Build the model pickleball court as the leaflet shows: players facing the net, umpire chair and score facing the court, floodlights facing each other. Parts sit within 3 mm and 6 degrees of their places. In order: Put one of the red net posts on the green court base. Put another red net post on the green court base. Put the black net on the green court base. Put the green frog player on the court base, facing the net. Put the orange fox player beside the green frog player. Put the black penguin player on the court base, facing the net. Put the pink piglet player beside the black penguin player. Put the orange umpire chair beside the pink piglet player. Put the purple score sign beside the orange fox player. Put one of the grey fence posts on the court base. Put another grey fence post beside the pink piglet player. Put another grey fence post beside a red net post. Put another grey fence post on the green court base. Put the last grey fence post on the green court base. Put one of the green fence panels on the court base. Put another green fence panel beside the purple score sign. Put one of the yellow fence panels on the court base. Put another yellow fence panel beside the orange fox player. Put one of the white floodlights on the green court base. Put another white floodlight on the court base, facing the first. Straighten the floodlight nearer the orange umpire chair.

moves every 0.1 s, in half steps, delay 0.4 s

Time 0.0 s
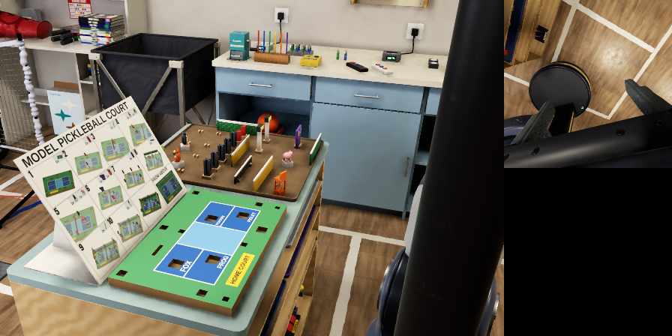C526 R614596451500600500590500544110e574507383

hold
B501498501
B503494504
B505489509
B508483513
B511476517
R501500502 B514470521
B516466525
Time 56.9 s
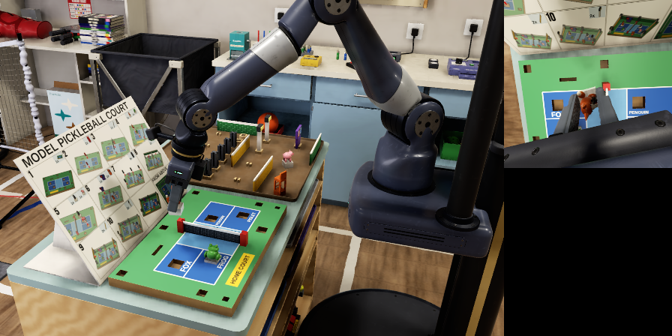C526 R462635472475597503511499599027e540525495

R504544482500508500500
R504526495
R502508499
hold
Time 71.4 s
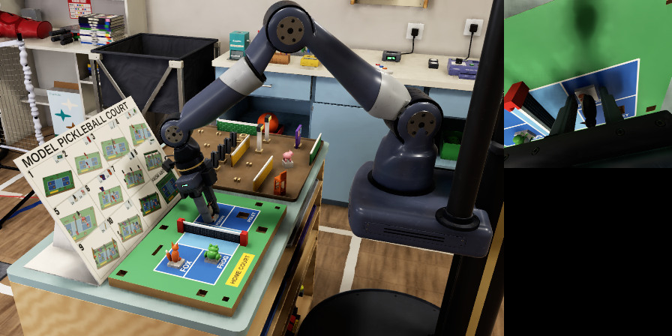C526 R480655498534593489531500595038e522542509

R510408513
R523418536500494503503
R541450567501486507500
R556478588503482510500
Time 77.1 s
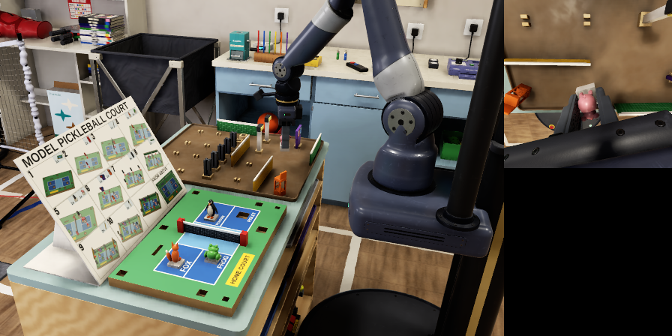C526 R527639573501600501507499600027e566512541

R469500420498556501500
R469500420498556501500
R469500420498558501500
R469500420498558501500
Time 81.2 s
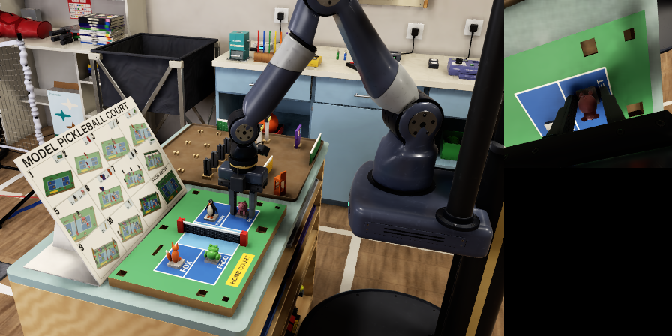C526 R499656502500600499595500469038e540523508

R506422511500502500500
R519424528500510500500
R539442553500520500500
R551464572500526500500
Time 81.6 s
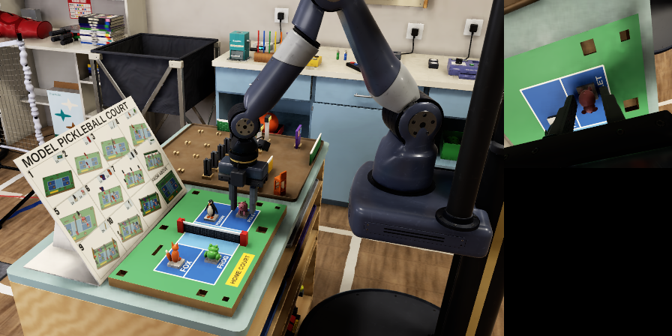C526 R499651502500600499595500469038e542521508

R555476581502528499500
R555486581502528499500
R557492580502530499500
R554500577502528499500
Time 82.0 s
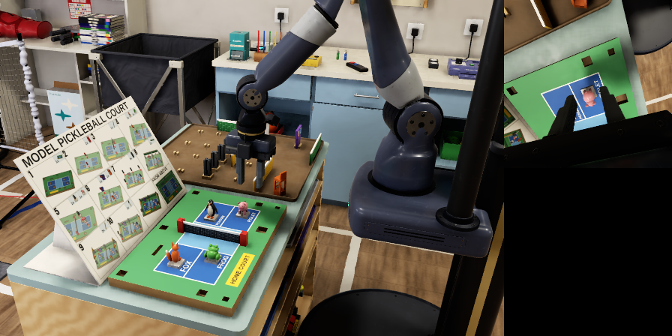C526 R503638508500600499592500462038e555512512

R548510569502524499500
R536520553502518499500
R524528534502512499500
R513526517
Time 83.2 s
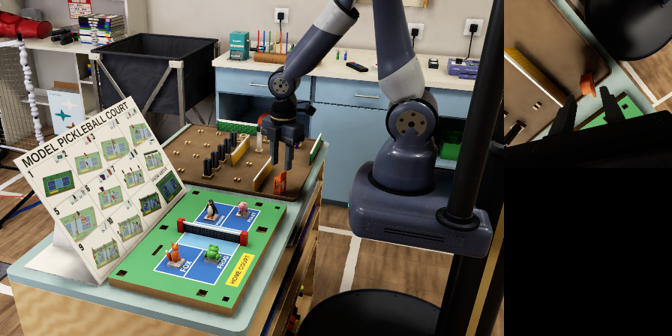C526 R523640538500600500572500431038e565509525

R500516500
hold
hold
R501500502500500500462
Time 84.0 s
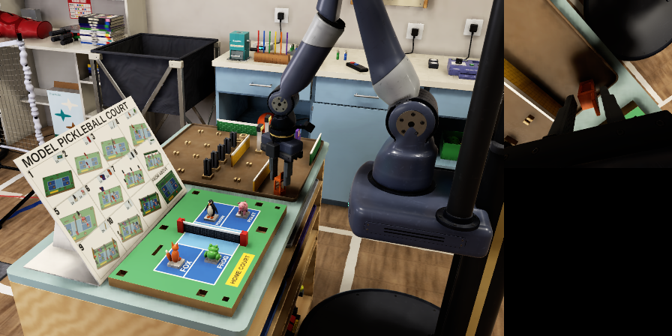C526 R523651538501600500571500429038e554514529

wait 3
R502476496
R499452488
R492448461500490500500
R483458432500480500500
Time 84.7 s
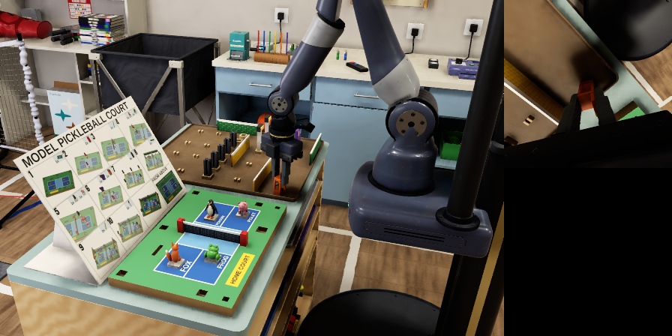C526 R523652539501600500571500429023e554515529

R479470415500476500500
R477480409498476501500
R476486404497474500500
R476492404497474500500
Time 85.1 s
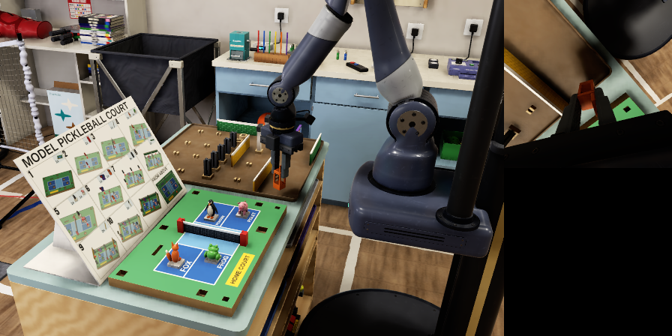C526 R522644534500600500573500431023e561510524

R476496404500474500500
R475502406500476500500
R479510410497478500500
R484516427497480500500
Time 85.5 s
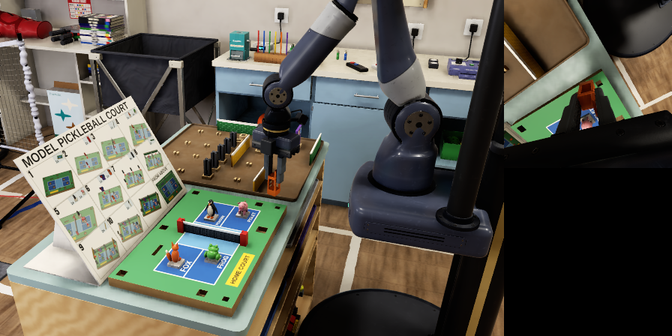C526 R517639515500600501584500446023e563509515

R488524451498486501500
R492528471498492501500
R497518487
hold
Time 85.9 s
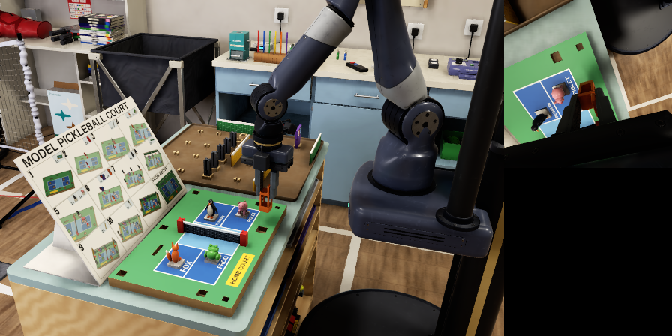C526 R512639494501600501593500462023e559511506

hold
hold
R501506502
R500512500
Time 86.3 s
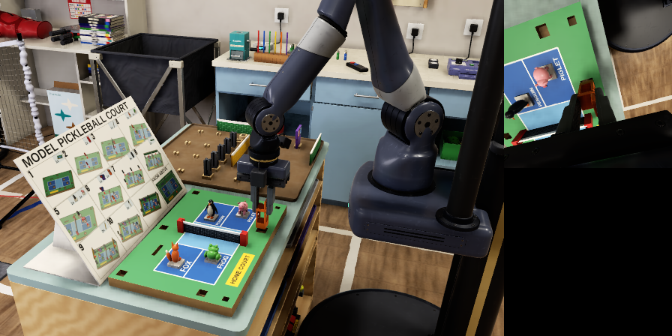C526 R510644487500600501595500469023e554514501

R500514500
R500510500
R501510502
R501512502
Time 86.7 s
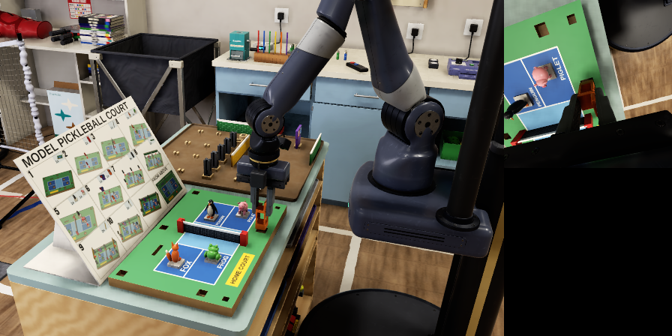C526 R510645486500600500595500469023e554515501

R500514500
R500510500
R500506500
hold
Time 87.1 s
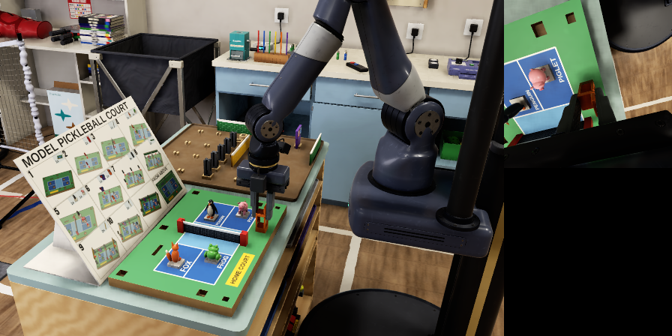C526 R510648487500600501595500469023e552516500

hold
R500502500500500500510
R500502500500500500509
hold
hold
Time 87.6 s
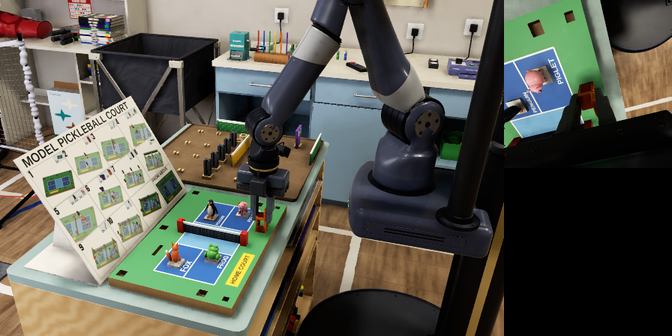C526 R510650487500600501595500469023e550517499

R501484502
R501456502
R505434514
R510426535
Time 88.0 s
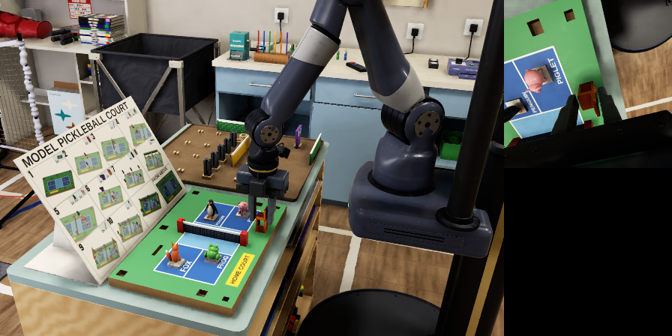C526 R510650486501600501595500469032e549517499

R515438562500500500490
R522462587
R527482603
R528494608
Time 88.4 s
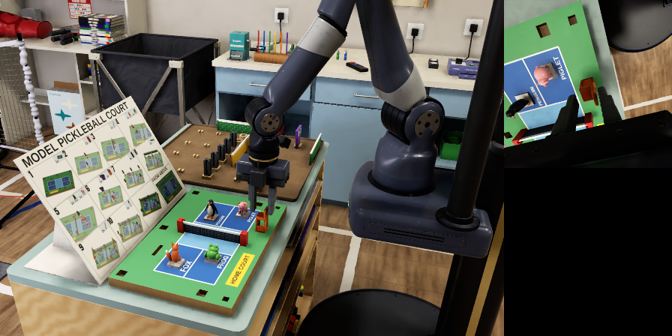C526 R511642487500600501595500469032e556513502

R528498608
R528500608
R526500609
R526502609
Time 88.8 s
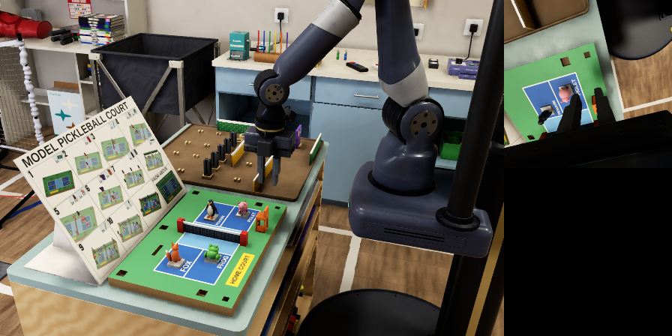C526 R515632504500600500595500469022e567507511

R525502607
R526502609
R526502609
R526502609
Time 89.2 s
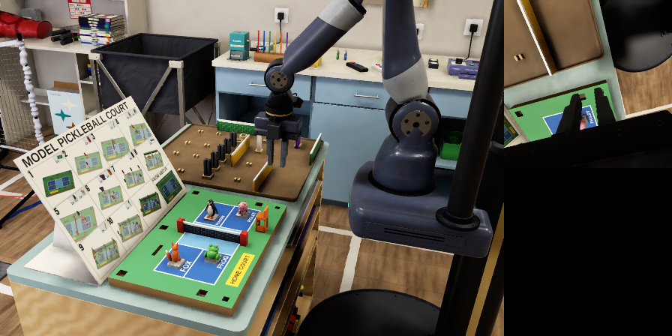C526 R520632528500600500595500469022e571506519

R526502609502498499500
R526502609
R525502607
R525502610
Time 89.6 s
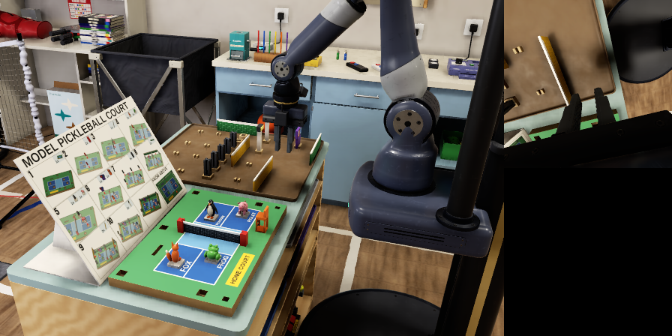C526 R526632551500600500595500469022e572507528

R525502607
R525502610
R525502607
R526506609
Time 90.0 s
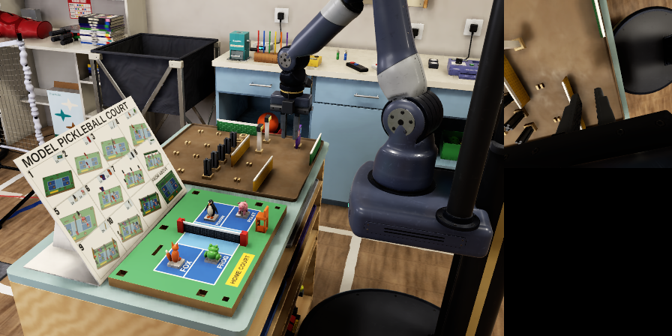C526 R531633572500600500595500470022e572509538

R525512604
R522520594500500500500
R518526575
R512532549
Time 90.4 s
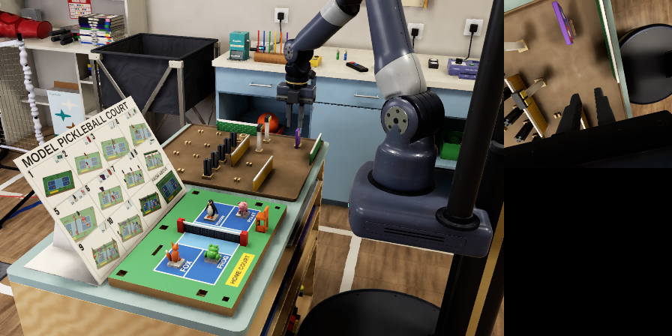C526 R537633598500600500595500470022e572513551

R507528525
R502512509
hold
hold
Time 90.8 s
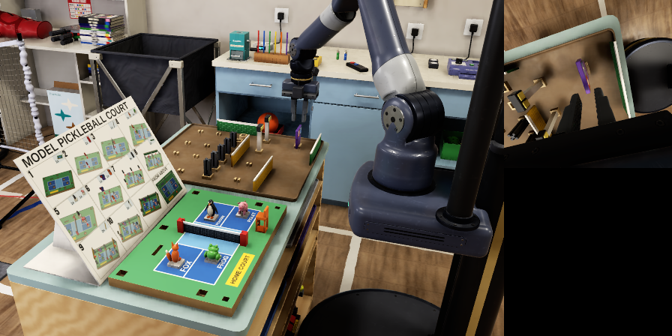C526 R541637618500600499595500470022e572521564

hold
hold
hold
R500500497
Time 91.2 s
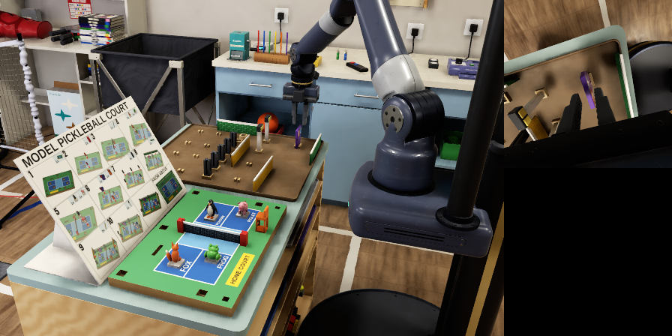C526 R542641622500600499595500470022e571524567

hold
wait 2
R499514498
R498530497
R499536498
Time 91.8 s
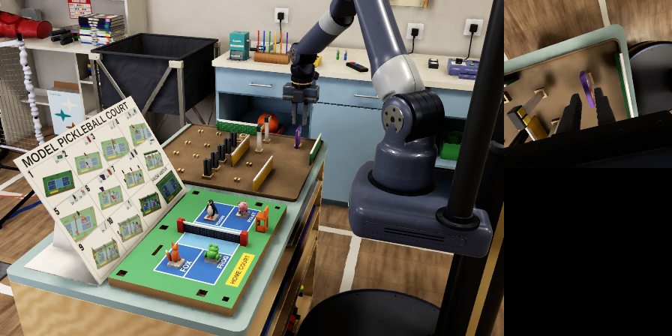C526 R542641621500600500595500470022e571524567

R502534499
R502524499
R500512497
R500504500
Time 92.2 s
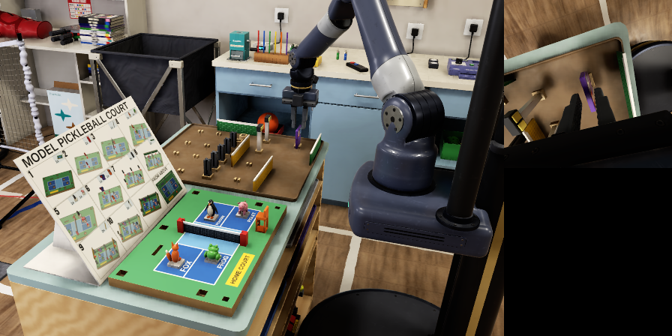C526 R542645621500600500595500470022e570525568

hold
hold
R502498499500500500478
hold
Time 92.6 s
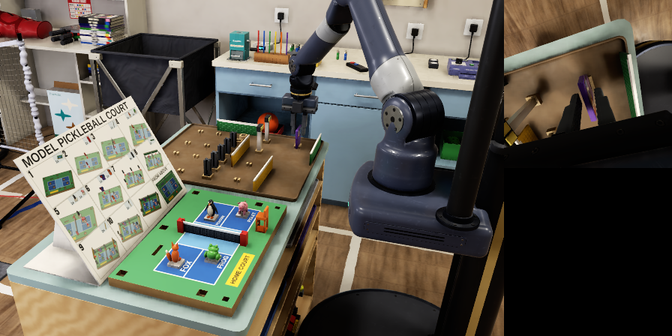C526 R542650621500600500595500470022e569528571

hold
hold
hold
hold
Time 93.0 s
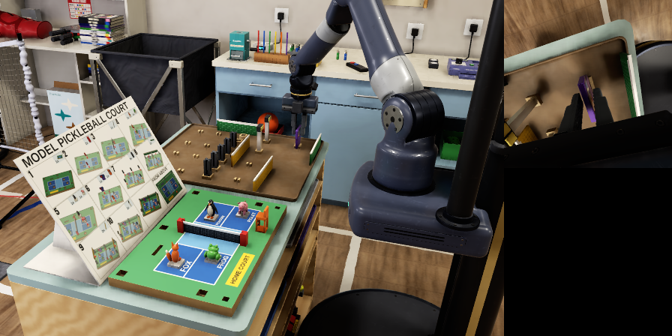C526 R542650621500600500595500470014e569528571

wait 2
R499472498
R497442492
R485426471
R471430446
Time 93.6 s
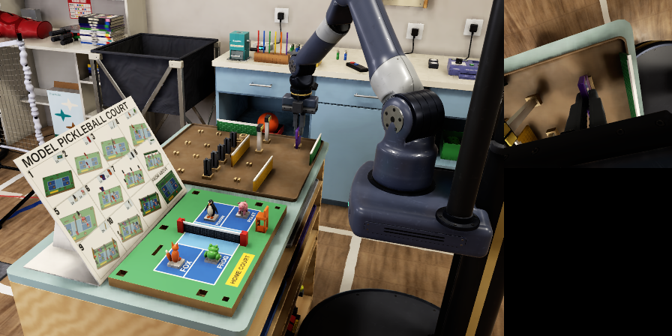C526 R542650621500600500595500470007e569528571

R458444426
R453462413
R448480406
R446488405
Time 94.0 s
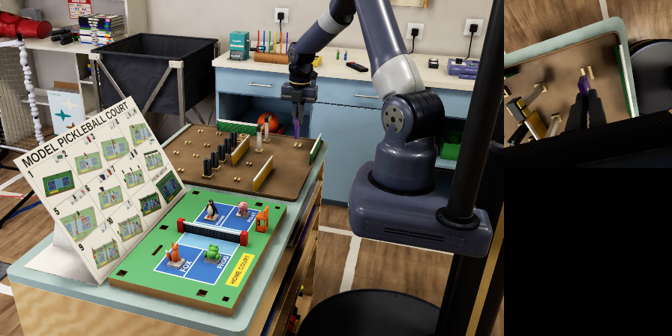C526 R539638617500600500595500470007e570522565

R448494406
R446496405
R445496403
R446496405
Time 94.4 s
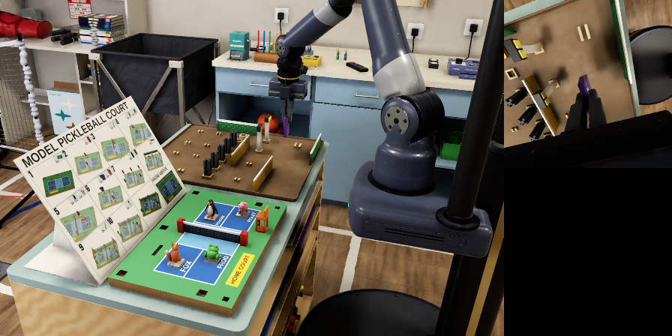C526 R529631598500600500595500470007e569515552

R446494405
R446494405
R448496406
R445496406
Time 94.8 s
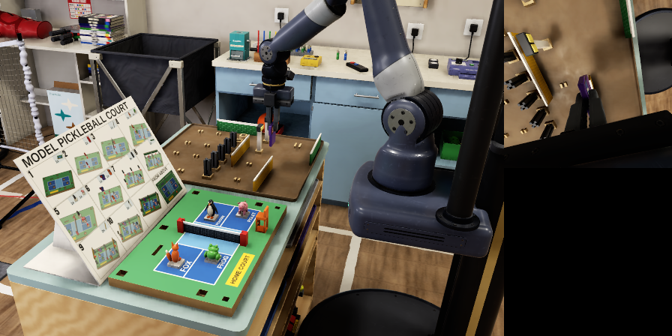C526 R517630577501600500595499470007e566512541

R445496406
R445496403
R446496408498502501500
R446494408
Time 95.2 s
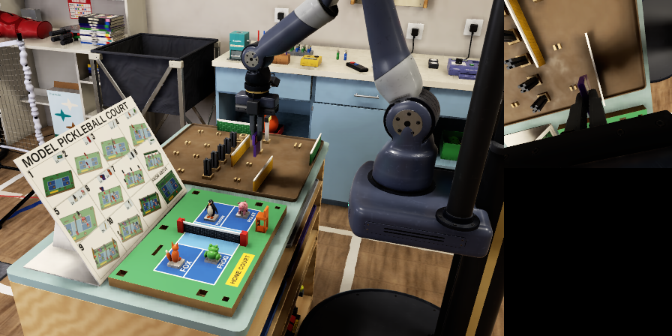C526 R505629557501600500595499470007e562511532

R446494408
R446496405
R445496406
R445494406
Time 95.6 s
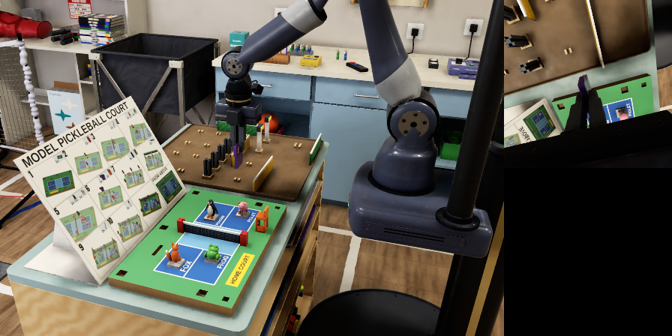C526 R493628536501600500595500469007e556513524

R447494409
R446494408
R448496406
R448496406
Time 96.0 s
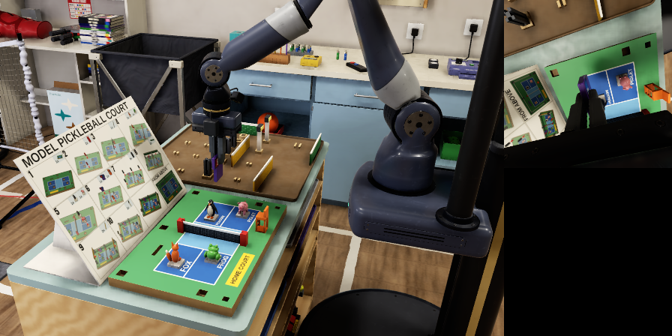C526 R483627517501600500595499469007e549516516

R446496408
R447500409
R448512406
R450524412
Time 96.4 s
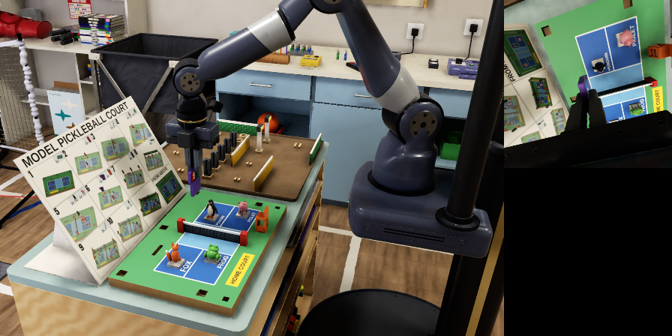C526 R469626494501600500595499469007e541522507

R460544432
R473560452
R486560475
R497548492
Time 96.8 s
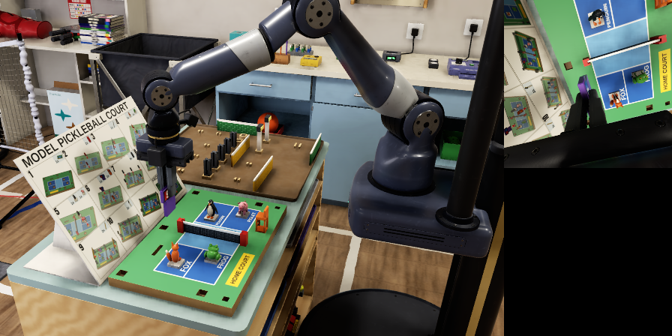C526 R459627476501600500595499469007e532532497

R501526502
hold
hold
hold
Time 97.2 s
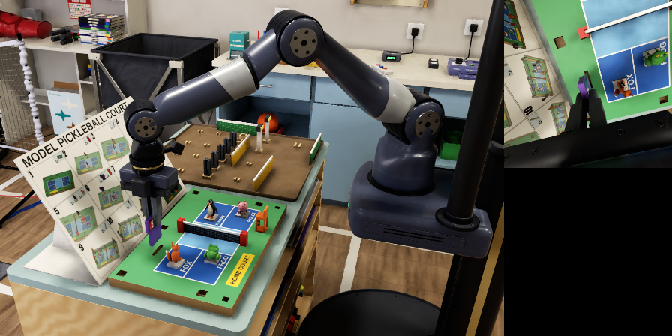C526 R452640464501600500595499469007e525544490

hold
hold
R502496503
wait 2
R503498500
hold
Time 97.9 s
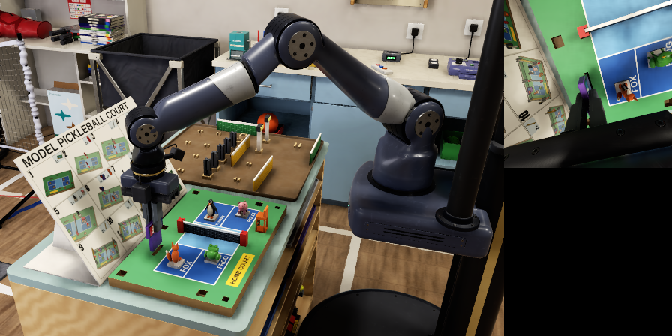C526 R452642464500600500595499469007e524546490

hold
R503504500
R504510499
R504512499
R503510500
R504510502
R504512502
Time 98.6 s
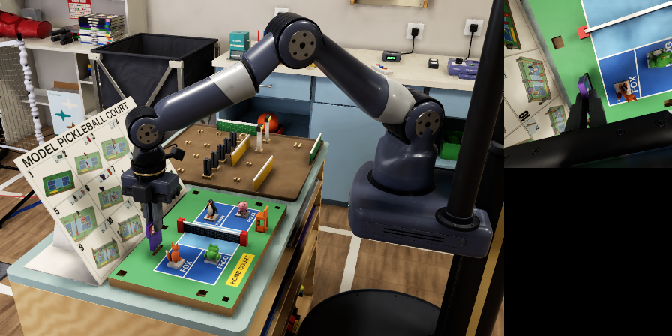C526 R452643465500600500595500469007e524546490

R501512502
R501510502
hold
R503500500
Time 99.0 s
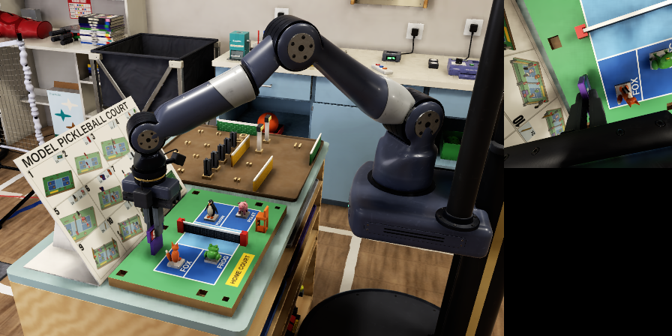C526 R453645464500600500595499469007e523547490

hold
hold
R503500500500500500510
R503500500500500500509
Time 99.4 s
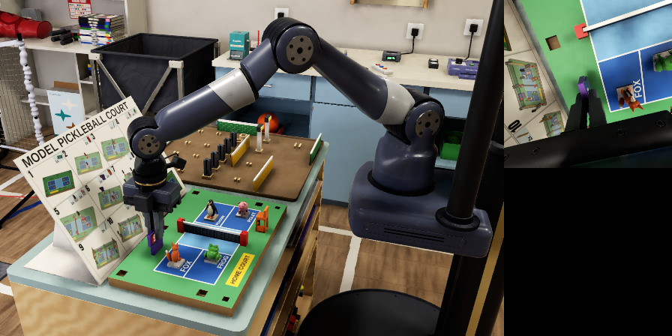C526 R453648464500600500595500469007e523548489

hold
R501498502
R501482502
R501456502
R508436519
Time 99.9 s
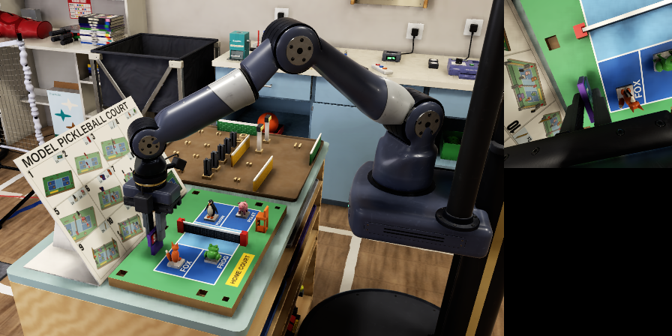C526 R453648464500600500595500469016e523548489

R515438552
R521452582500500500516
R526472599
R528488605
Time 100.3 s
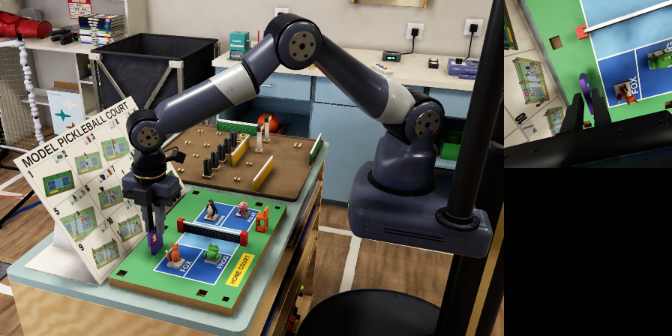C526 R453644464500600500595500469016e524546490

R526494609
R526498606
R528500608
R528500608
